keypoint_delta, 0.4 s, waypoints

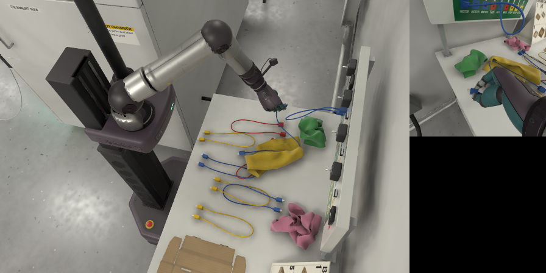R 155 1219 850, 45 88 16, 33 0 -95, 0, tips 15 38 124, 16 59 126, 7 45 62, -10 43 55, -22 42 50. Base. Camera 1276, -12 85 51, 99 14 0

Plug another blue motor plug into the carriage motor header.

R500536504499501498500499498t503522491i504478490m500500500r500500500l500500500 B500500500
